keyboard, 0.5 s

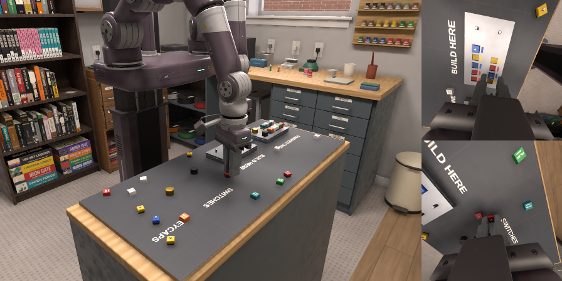R 59 388 706, 1 100 -1, 51 -1 -86, 14. L 82 375 927, 1 100 -1, -74 1 67, 24. Base. Camera 1283, 0 40 92, 100 -1 0

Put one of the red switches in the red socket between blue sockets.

R> d4 r16 w109 q10 x14 L> d17 r14 w72 e29
